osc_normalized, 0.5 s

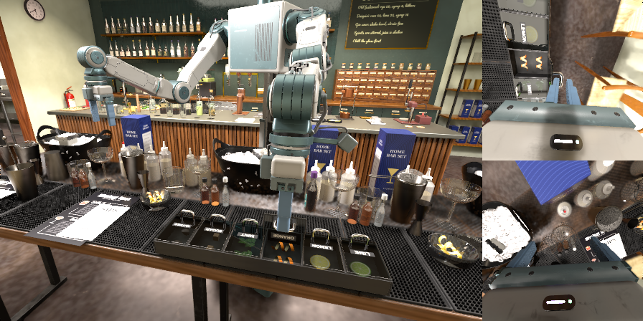R 725 -239 233, 0 0 -100, 0 100 0, 110. L 787 526 162, 13 6 -99, 90 42 14, 14. Camera 1121 686 407, -75 -57 -35, -61 79 1

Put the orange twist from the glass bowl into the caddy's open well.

[0.000, 0.000, 0.000, 0.000, 0.000, 0.000, -1.00, -0.043, -0.621, 0.184, -0.151, -0.051, 0.283, 0.59]
